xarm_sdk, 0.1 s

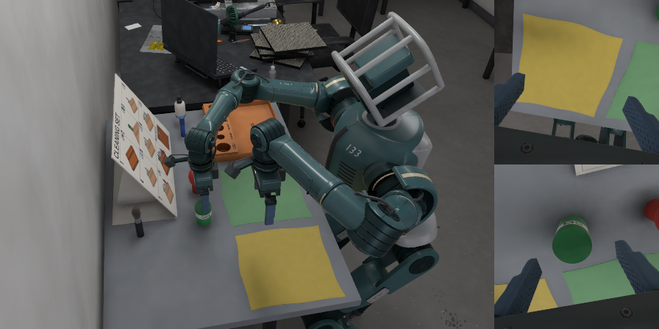R 514 -25 100, -1 -1 -100, 1 -100 1, 83. L 383 164 247, 0 0 -100, 0 -100 0, 110. Base. Camera 594 963 1107, -15 -73 -67, -98 19 2
right.set_servo_cartesian([514.4, -24.6, 100.0, 179.5, 0.4, 0.5])
right.set_gripper_position(641)
left.set_servo_cartesian([383.3, 163.7, 246.7, 180.0, 0.0, 0.1])
left.set_gripper_position(850)
base.move(0.0, 0.0, 0.0)

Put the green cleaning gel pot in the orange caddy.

right.set_servo_cartesian([516.3, -22.2, 87.0, 179.5, 0.4, 1.0])
right.set_gripper_position(518)
left.set_servo_cartesian([383.2, 163.7, 246.7, 180.0, 0.0, 0.1])
